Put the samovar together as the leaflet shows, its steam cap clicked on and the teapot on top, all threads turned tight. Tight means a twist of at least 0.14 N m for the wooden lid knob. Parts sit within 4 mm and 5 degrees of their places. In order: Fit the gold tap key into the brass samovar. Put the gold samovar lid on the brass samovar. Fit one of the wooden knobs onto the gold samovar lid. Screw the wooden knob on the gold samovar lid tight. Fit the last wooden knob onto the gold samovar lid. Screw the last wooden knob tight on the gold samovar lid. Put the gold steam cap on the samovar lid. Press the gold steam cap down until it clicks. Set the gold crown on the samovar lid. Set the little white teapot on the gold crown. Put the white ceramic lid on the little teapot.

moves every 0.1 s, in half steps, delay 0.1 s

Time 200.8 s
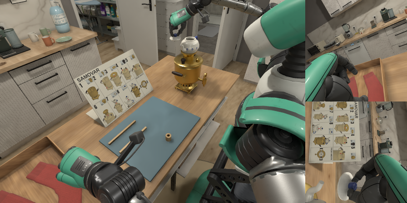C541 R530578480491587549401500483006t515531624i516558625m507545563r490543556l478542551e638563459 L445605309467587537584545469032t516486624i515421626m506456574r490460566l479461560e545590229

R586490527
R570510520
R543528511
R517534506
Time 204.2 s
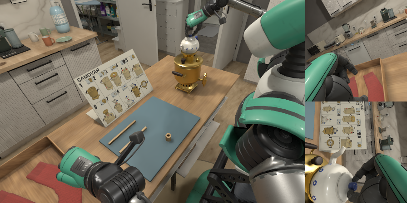C541 R547585485492587549401500483010t515528624i516561625m507545563r490543556l478542551e651573456 L445605309467587537584545469032t516486624i515421626m506456574r490460566l479461560e545590229

Rt500502500m500501504r501496504l501497503
Rm500499507r500499505l500499504
Rm500499504r500499503l501499503
Rm500500502r500500502
Rm499500502r500500502l500500502
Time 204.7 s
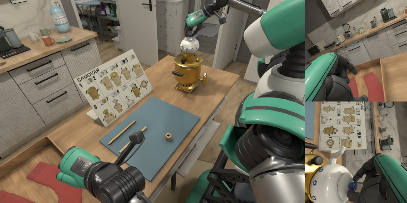C541 R547585485492587549401500483010t515529624i515564626m507544569r490541561l478540555e651573456 L445605309467587537584545469032t516486624i515421626m506456574r490460566l479461560e545590229

Rt500499500r500500502l500500502
R501492494t500495500i500504500r500500502
R504474482m500500502r500500502l501500502
R513458475500502502500t500497500m500500502r500500502
R525452474497504506500t500501500i500501500m500500502r500500502l500500502
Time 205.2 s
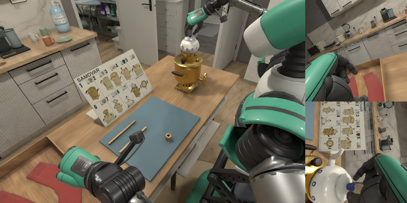C541 R548580482492587549401500484016t515525624i515568626m506544572r490541564l479540558e651572456 L445605309467587537584545469032t516486624i515421626m506456574r490460566l479461560e545590229

R550462483493506509500t500496500i500505500m500500502r500500502l500500501
R583476497490506515500t500490500i500510500
R606486505488508519500t500484500i500515500r500499501l501499501
R616492508488510519500
